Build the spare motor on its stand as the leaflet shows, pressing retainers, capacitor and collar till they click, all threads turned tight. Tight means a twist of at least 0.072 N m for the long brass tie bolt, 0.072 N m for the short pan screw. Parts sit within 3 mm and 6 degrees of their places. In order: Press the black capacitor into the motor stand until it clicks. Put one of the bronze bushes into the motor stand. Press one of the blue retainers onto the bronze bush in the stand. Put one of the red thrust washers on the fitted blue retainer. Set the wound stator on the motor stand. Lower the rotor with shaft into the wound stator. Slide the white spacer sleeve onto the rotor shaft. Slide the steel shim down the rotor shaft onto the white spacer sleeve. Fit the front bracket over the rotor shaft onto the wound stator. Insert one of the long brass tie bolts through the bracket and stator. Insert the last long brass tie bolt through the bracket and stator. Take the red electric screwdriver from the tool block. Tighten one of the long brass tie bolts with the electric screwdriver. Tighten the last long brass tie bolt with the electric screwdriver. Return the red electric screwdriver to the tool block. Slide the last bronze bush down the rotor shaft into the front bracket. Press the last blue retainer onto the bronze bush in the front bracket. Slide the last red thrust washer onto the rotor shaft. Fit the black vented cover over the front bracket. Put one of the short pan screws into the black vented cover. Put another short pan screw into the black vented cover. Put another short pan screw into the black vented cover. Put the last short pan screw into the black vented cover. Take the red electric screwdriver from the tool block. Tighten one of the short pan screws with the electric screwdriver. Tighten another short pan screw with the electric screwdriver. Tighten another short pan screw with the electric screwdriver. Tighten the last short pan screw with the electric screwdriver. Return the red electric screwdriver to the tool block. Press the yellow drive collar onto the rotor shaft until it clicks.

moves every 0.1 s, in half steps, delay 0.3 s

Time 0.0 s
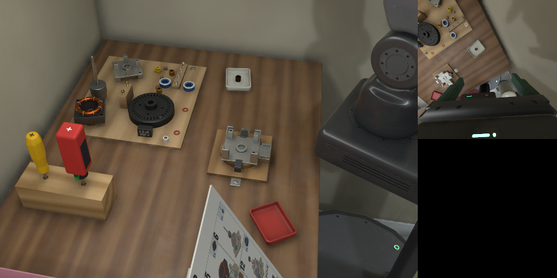C544 R540627527500600500558500581110e592525463

hold
R481500491500492500500
R452502481500478497500
R426502469499464496500
R409504462499456496500
R400504461501454494500
R399504459501452494500
R400502461499452496500
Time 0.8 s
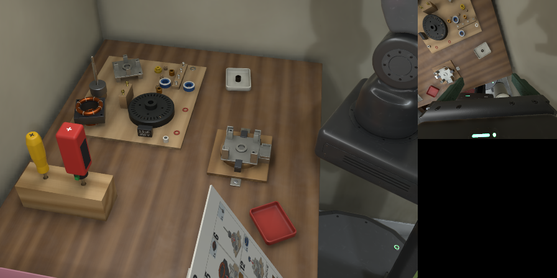C544 R525628521503600500537499593110e584527465

R400502461499454496500
R400504461499454496500
R400504461500452497500
R402504460500452497500
R402502460499454496500
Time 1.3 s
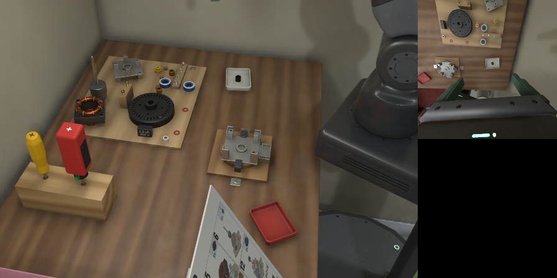C544 R497629510508600503492498600110e566532466

R402502462499454496500
R402504462499454496500
R413504464500458497500
R427502471499464498500
R456500483499478498500
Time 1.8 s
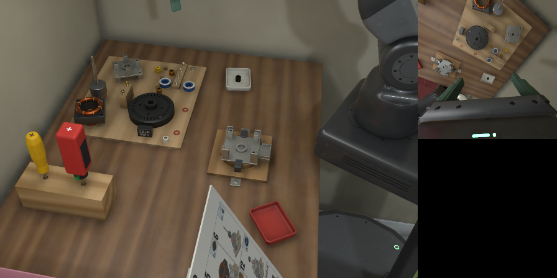C544 R469630499511599507449499586110e545541464

R484500494500492500500
hold
hold
hold
R503498500
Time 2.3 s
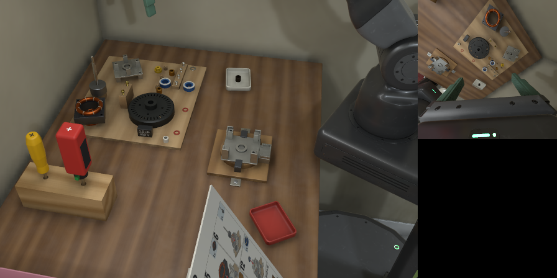C544 R458630495511599509434500576110e537547463

hold
R506496501
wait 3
R505524487498490501460
R506552474497480502460
R505572462495474503460
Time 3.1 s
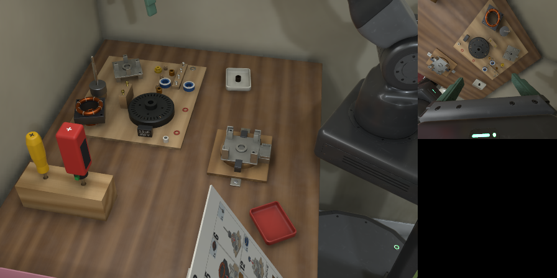C544 R459630495511599509435500576110e537546463

R505584455495472503500
R506590454495470503460
R506588454495470503474
R505586455493470505500
R505588452493468505500
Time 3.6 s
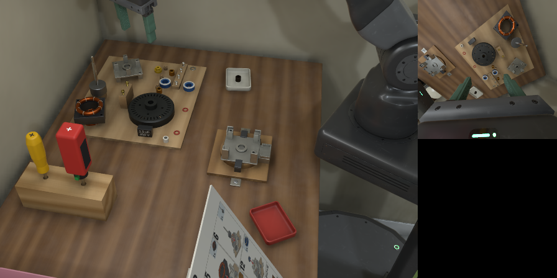C544 R459651485507599507418501558055e534548459

R506588454495470503500
R506588454495470503500
R505586455495470503500
R506582457494470502500
R506568464494476502500
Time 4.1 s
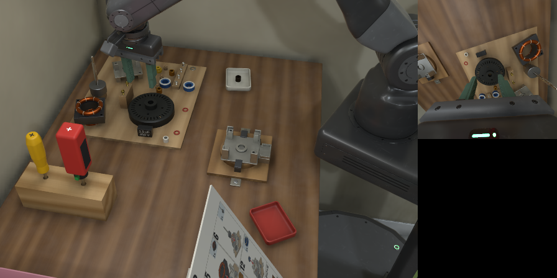C544 R460676472502600504405501532048e526555454

R506548474495484503500
R505524487
R503504498500498500500
hold
hold
